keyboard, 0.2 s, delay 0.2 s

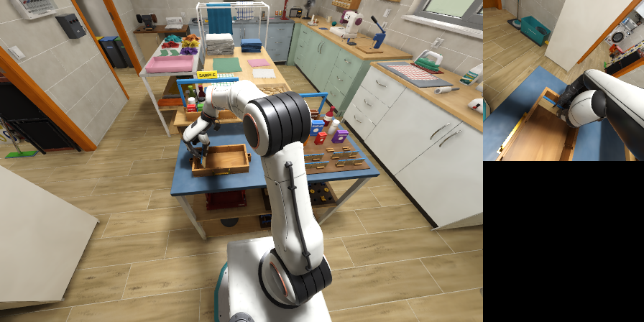R -195 591 546, 11 99 -4, -98 11 -14, 0, tips 20 57 176, 32 76 178, 5 76 178, -14 61 79, -31 60 72. Base. Camera 686, 0 76 65, 100 0 0

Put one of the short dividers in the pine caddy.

> d3 f2 j4
